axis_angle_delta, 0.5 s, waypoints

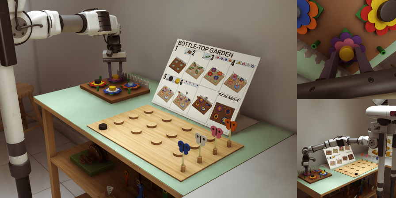R 892 189 53, 2 -1 -100, -66 75 -2, 38. Base. Camera -360 -993 601, 73 57 -37, 61 -79 0

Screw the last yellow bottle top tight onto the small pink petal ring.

position: 0.0 0.0 0.0; rotation: -0.02 0.01 1.00 63.6
base: 0.0 0.0 0.0
